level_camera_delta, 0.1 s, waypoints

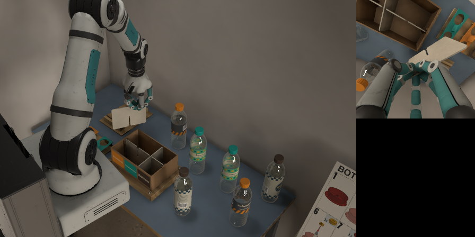R -125 1067 1253, 0 100 0, -37 0 93, 10, tips 0 -13 145, 12 -5 145, 7 11 145, -7 11 145, -12 -5 145. Base. Camera 1294, 2 67 74, 100 -2 0

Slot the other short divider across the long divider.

R510500450500466500496t500501499i500502499m500497499r500497499l501501500 B500500500
